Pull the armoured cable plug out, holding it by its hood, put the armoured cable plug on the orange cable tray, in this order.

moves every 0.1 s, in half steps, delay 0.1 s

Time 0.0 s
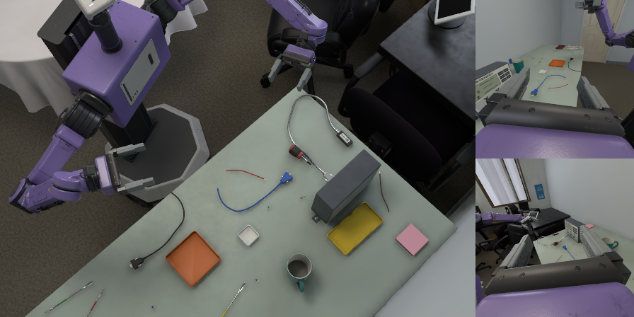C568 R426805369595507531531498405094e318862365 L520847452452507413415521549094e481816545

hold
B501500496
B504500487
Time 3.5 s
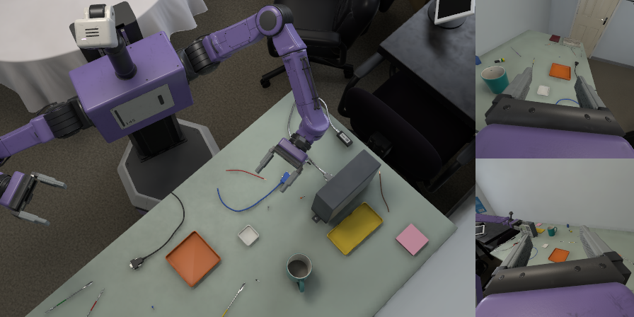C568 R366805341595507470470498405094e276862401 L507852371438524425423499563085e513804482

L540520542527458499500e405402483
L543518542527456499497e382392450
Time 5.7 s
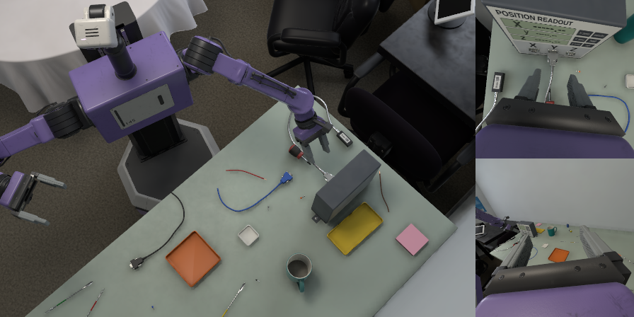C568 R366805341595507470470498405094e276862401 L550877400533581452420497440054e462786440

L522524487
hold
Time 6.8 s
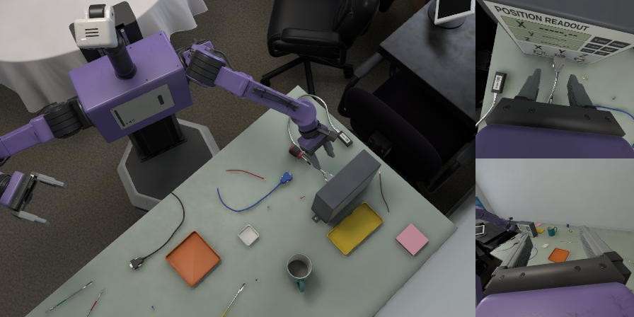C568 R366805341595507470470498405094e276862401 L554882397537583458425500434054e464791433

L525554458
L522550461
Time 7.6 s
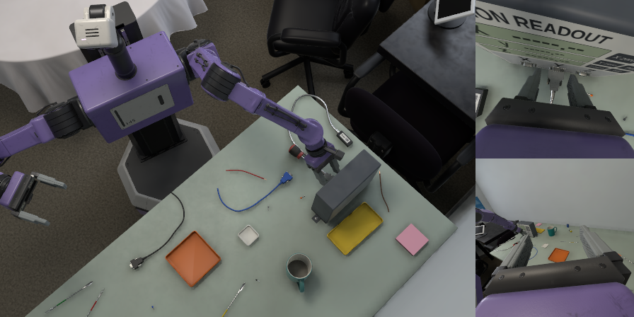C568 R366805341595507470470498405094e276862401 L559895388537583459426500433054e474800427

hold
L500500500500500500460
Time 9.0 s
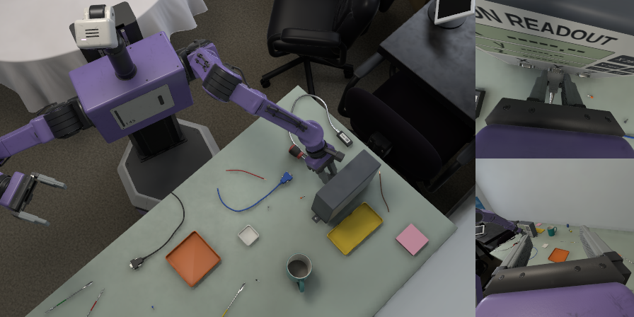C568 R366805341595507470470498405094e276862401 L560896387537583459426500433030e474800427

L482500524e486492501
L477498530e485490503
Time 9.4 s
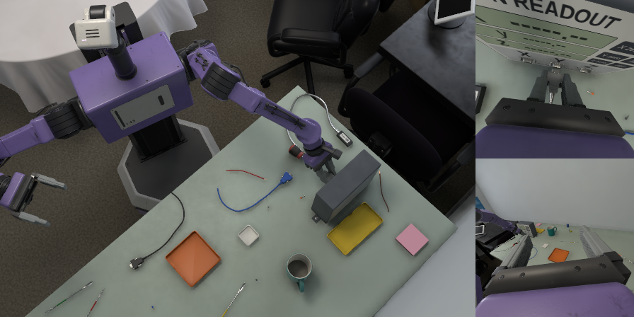C568 R366805341595507470470498405094e276862401 L557896390537583459426500433030e473798428

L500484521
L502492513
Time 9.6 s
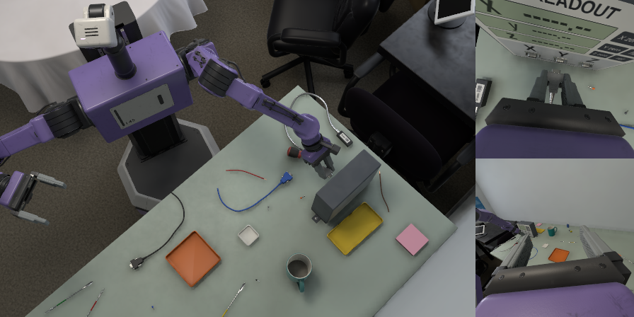C568 R366805341595507470470498405094e277862401 L557894393537583459426500432030e472797429

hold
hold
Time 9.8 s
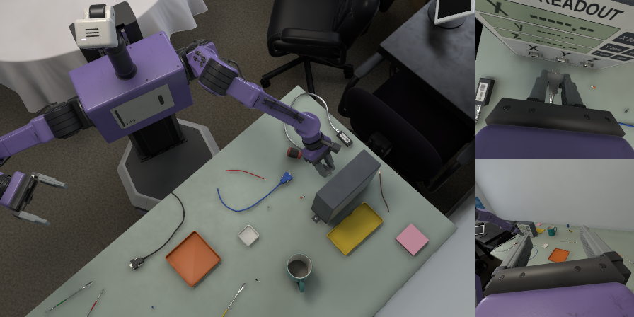C568 R367805341595507470470498405094e277862401 L557894393537583459426500432030e472796430

hold
hold
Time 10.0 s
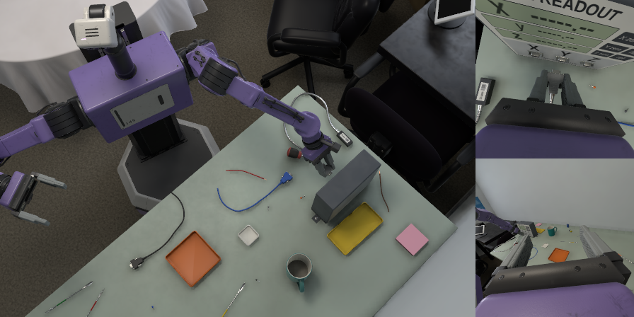C568 R366805341595507470470498405094e276862401 L557893394537583459426500432030e472796430

L505482504500504500500
L508462509498506499500
L516428519495510496500
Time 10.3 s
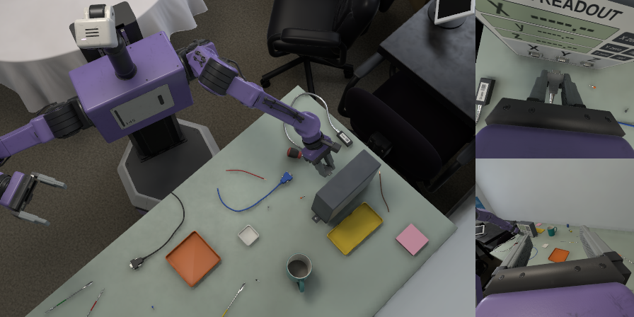C568 R366805341595507470470498405094e276862401 L557893394537583459426500433030e472796430

L519402527494514495500e485462540
L523378532492518494500e483456548
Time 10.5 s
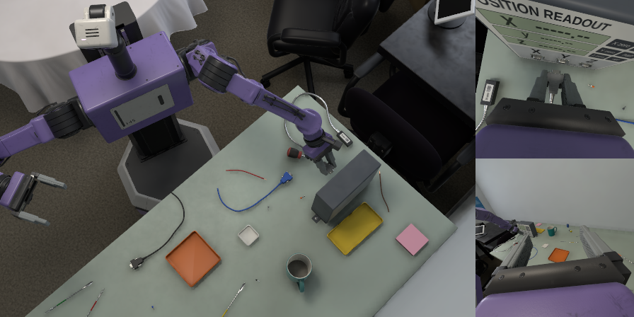C568 R366805341595507470470498405094e276862401 L558889394537583457425500434030e471794432

L523364532492520494500e482456553
L520356530491522492500e484456560
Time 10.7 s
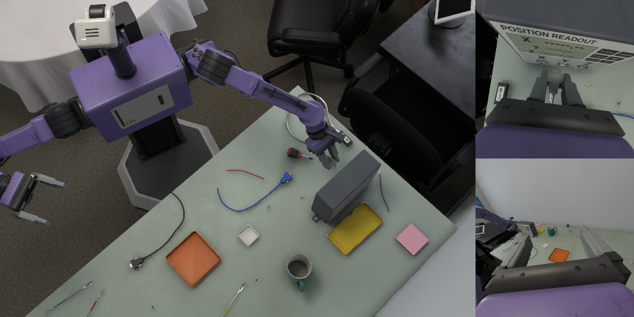C568 R366805341595507470470498405094e276862401 L560880397536581454422500438030e470791435

L518352528491524492500e487458562
L513350524490526494500e490462562
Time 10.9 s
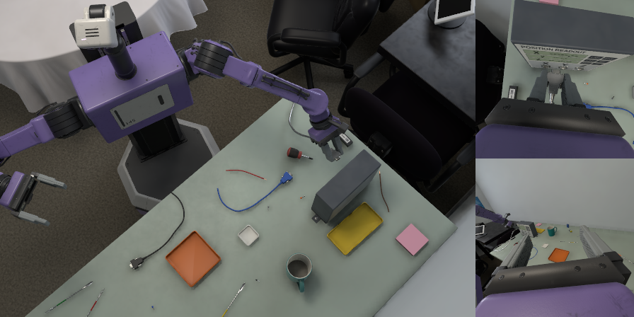C568 R366805341595507470470498405094e276862401 L561869399535579450418500442030e469787440

L510348519490526494500
L504346514488528495500
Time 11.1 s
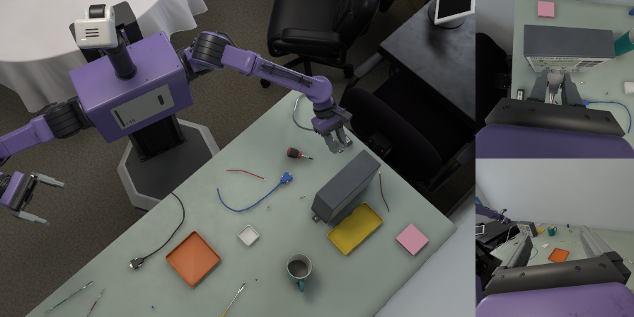C568 R366805341595507470470498405094e276862401 L563858401533577446415500448030e468784444

L498346506488530495500e499474560
L489346501488532495500e498484540
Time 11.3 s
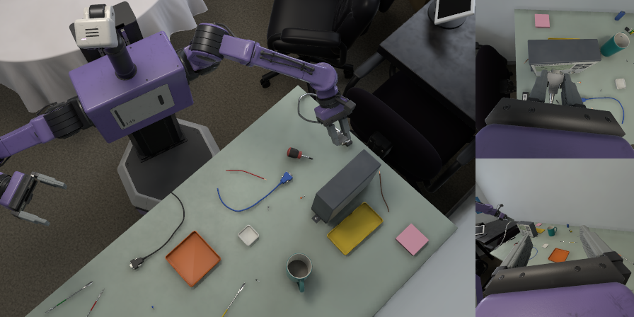C568 R366805341595507470470498405094e276862401 L563846402531575441411500454030e467781449

L482346493488532495500e497492519
L474348484488534495500e501494517
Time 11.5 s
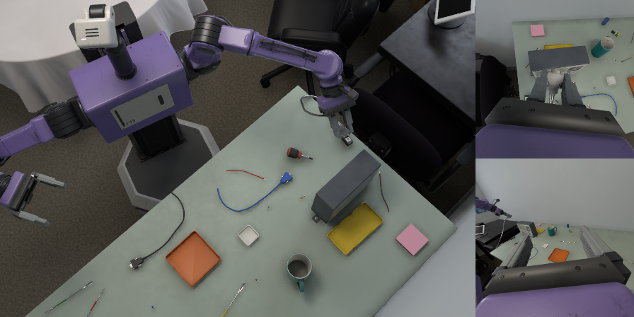C568 R366805341595507470470498405094e276862401 L563834403526573437408500462030e467780453

L465350473487536497500e507496514
L453356463487538497500e512496520
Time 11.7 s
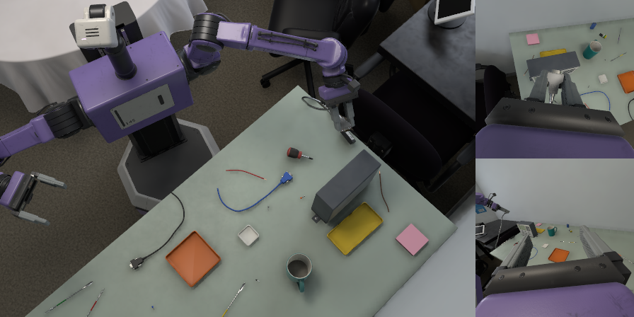C568 R366805341595507470470498405094e276862401 L561822402522571433405500469030e467779454

L444360455486538498500e515496526
L433370446486540498500e518496528
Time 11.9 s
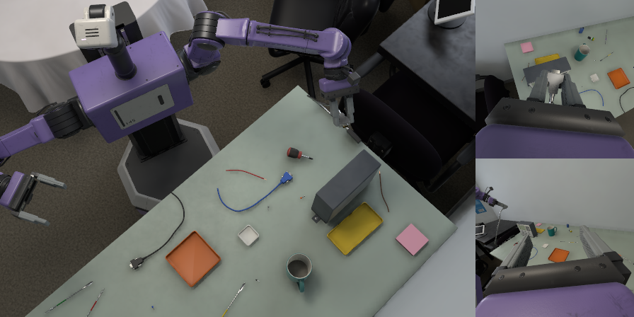C568 R366805341595507470470498405094e276862401 L558811399516568428402500479030e467779456

L428380439486540498500
L426396435487536500500
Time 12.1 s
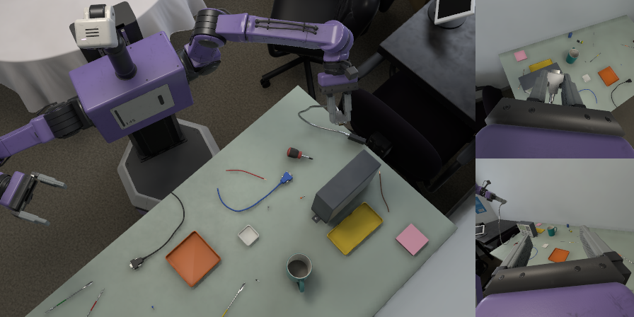C568 R366805341595507470470498405094e276862401 L553801396508565425401500489030e469779458

L428408437489534501500
L431424439492530501500
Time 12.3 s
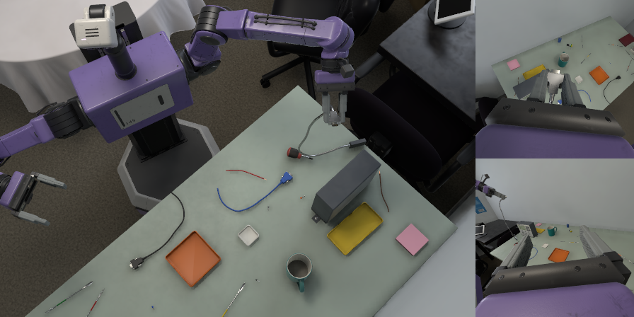C568 R366805341595507470470498405094e276862401 L548792391501563422400500499030e470778460

L437438444492526501500
L445452451494522500500
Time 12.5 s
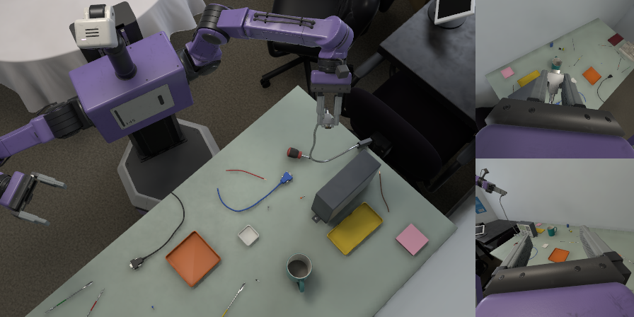C568 R366805341595507470470498405094e276862401 L542785386494561421400500508030e472779460

L454462459494518500500
L463472469
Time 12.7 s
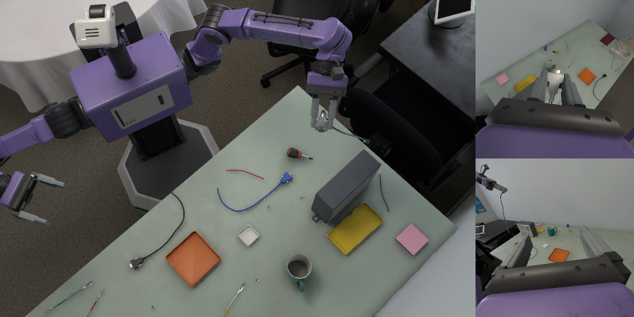C568 R366805341595507470470498405094e276862401 L538781381489560420401500514030e474779460

L472480477497508500500
L480486486
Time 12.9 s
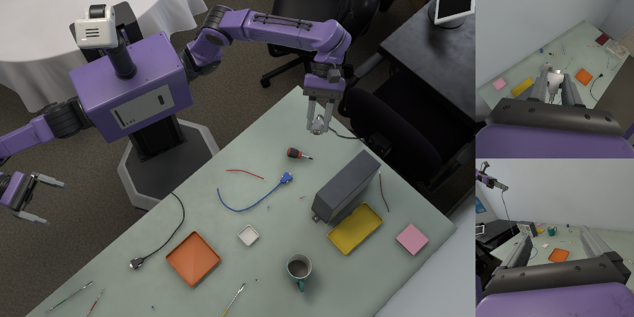C568 R367805341595507470470498405094e276862401 L535779378485559420402501518030e475780460

L490492494499504502500
L497498497
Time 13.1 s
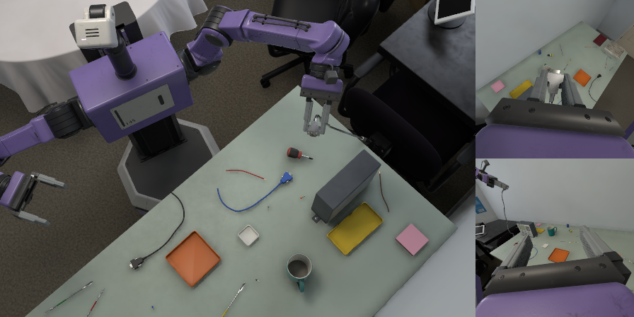C568 R366805341595507470470498405094e276862401 L533778377484558420402501520030e475780459

hold
L500500500500500500500
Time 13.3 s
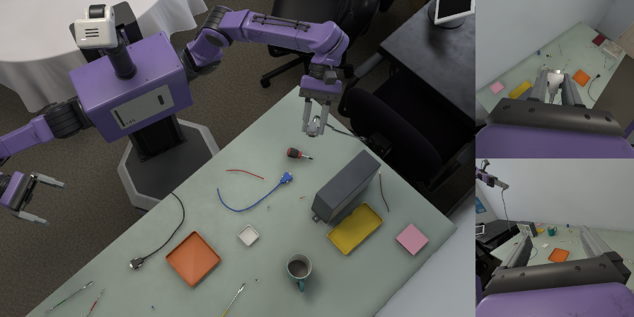C568 R366805341595507470470498405094e276862401 L532777377483558420402500521030e475780459

hold
hold
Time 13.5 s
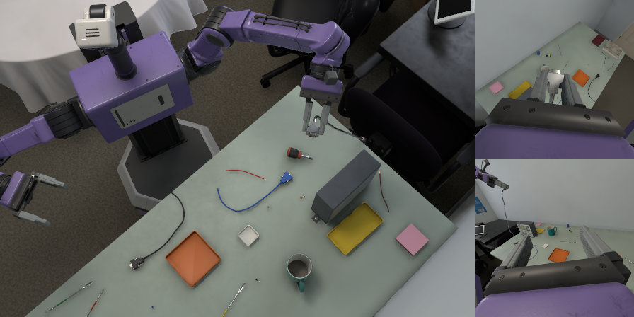C568 R367805341595507470470498405094e276862401 L533778377483558420402500521030e475780459

hold
hold
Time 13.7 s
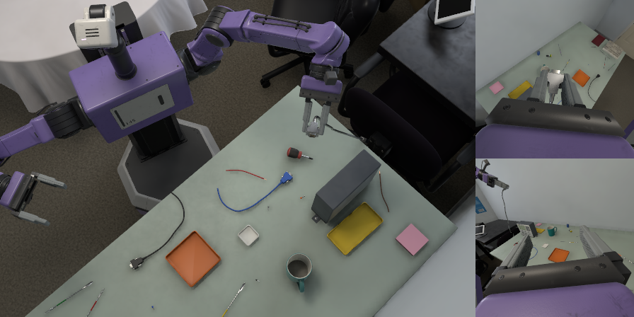C568 R366805341595507470470498405094e276862401 L532778377483558420402500521030e475780459

hold
hold
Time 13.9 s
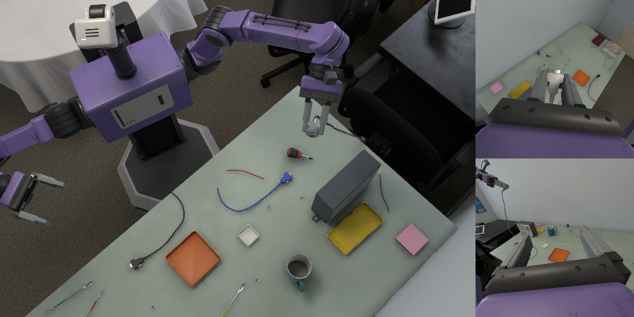C568 R366805341595507470470498405094e276862401 L532778377483558420402500521030e475780459

hold
L509492508497498500500e500500497
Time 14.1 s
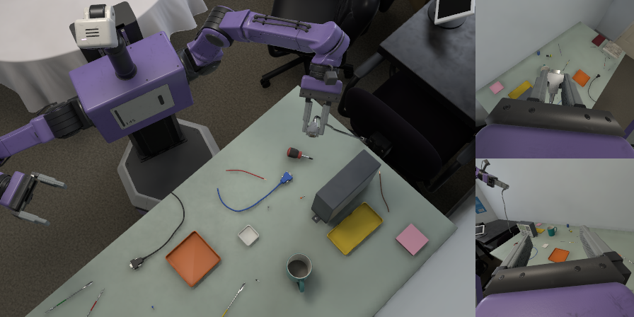C568 R366805341595507470470498405094e276862401 L532778377483558420402500521030e475780459

L518484515494496500500e505500504
L529474524490494502500e509500511
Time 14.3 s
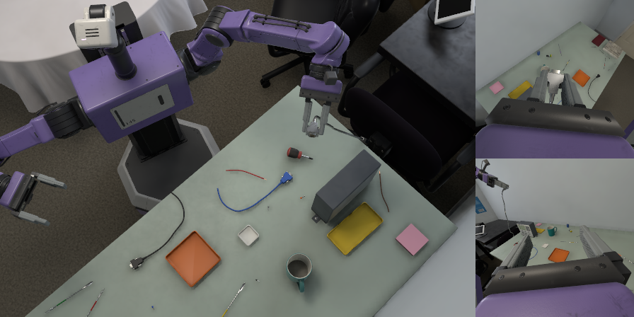C568 R366805341595507470470498405094e276862401 L533777377483558420402500520030e475780459

L535468530487492502500e516500519
L538462532485490503500e516502521
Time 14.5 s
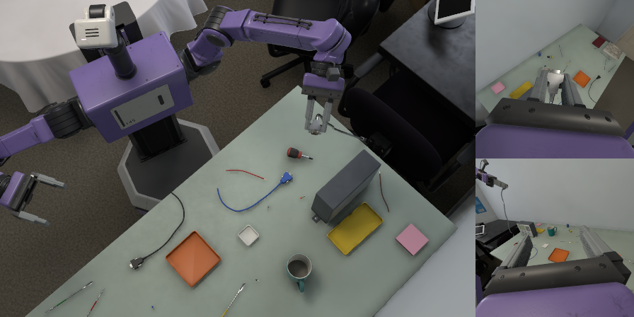C568 R366805341595507470470498405094e276862401 L534776378484556419402501519030e476780459

L540460534485490503500
L538458532483488501500
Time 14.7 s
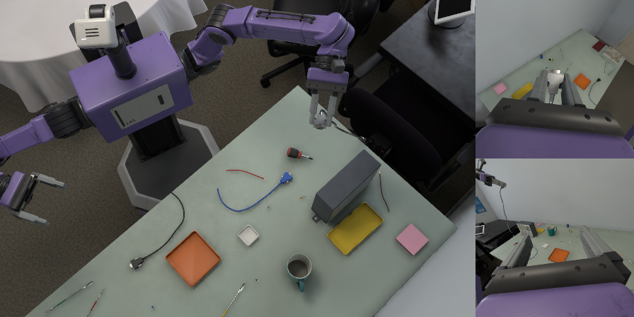C568 R366805341595507470470498405094e276862401 L537773381486553416401500517030e477780461

L537454531483488501500
L536450528482488503500
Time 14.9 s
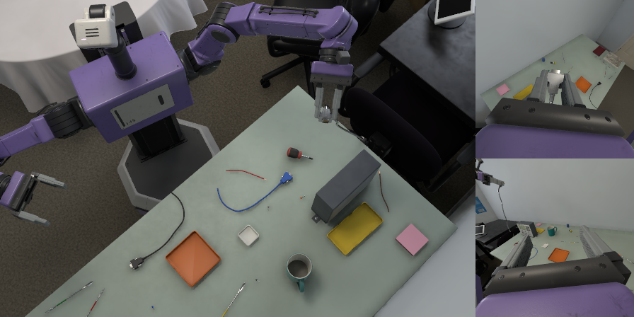C568 R366805341595507470470498405094e276862401 L541770383488549414401500514030e479780463

L533446526482488503500
L530444523483486501500
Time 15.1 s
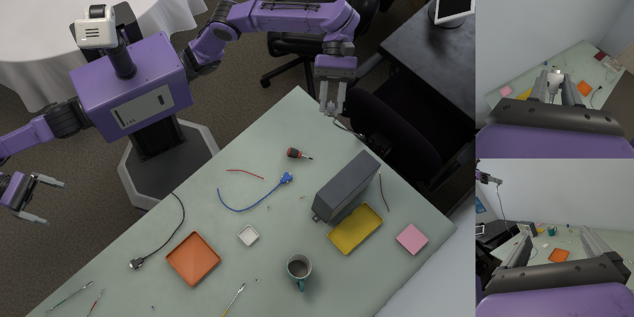C568 R366805341595507470470498405094e276862401 L543766386491545411401501511030e480780464

L526442519482486500500
L521440515482486500500
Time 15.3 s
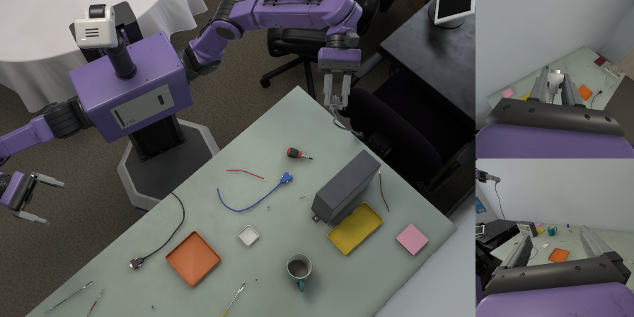C568 R366805341595507470470498405094e276862401 L546762387493540409400500508030e482781466

L517440511483486501500
L512450507487488500500
